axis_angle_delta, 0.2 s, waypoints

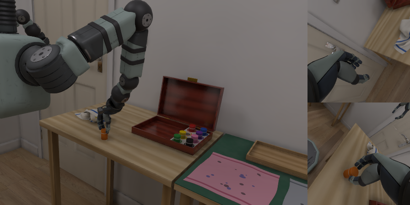R 366 -87 45, 1 -1 -100, 23 97 -1, 31, tips 13 17 105, 20 61 105, 5 61 105, -8 34 55. L 439 381 230, 0 0 -100, -98 20 0, 36, tips 13 -15 104, 18 -64 106, 4 -64 105, -10 -64 102. Base. Camera -276 -797 470, 77 56 -30, 61 -79 8

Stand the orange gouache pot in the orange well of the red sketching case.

right position: -0.1 0.1 -0.3; gripper: 2.4; thumb: 0.0 0.4 0.0; index: 0.0 -0.4 0.0; middle: 0.0 -0.5 0.0; ring: 0.0 0.0 0.0
left position: 0.0 0.0 0.0; gripper: 3.6; thumb: 0.0 0.0 0.0; index: 0.0 0.0 0.0; middle: 0.0 0.0 0.0; ring: 0.0 0.0 0.0
